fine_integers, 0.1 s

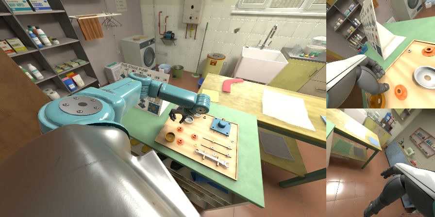R 371 -450 1142, 0 0 -100, 97 -24 0, 96, tips 15 -12 123, 21 106 124, 4 106 125. L 409 344 951, -1 0 -100, 32 -95 0, 26, tips 15 -26 125, 24 -67 125, 7 -67 125. Base. Head 53 45. Camera 90 65 1459, 43 57 -70, 80 -60 0
37096,-45028,114210,-24785,-19302,86,9600,1503,-1201,12308,2121,10563,12425,404,10632,12533,40912,34360,95080,-30993,-5029,89,2571,1498,-2650,12454,2376,-6725,12518,658,-6717,12529,0,0,0,9220,7791

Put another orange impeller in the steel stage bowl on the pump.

37053,-45008,114228,-24778,-19302,72,9600,1500,-1198,12309,2123,10560,12426,403,10630,12534,42217,32248,93080,-31058,-4936,-64,2557,1517,-2698,12493,2297,-6678,12534,653,-6671,12614,-9,9,0,9216,7792
